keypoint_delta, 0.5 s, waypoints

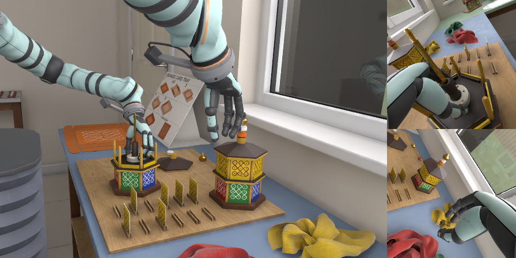R 52 145 554, 0 100 0, 64 0 77, 23, tips 13 21 105, 18 57 105, 3 57 105. L -152 310 906, -18 94 -30, -82 3 58, 38, tips 13 -12 105, 18 -62 105, 4 -63 105. Base. Camera 415, 1 25 97, 100 -3 0

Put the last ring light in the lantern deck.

R500500500497500496503500503t500500499i500501500m500501500 L500503500513499492490500508t500499500i500500500 B500500500
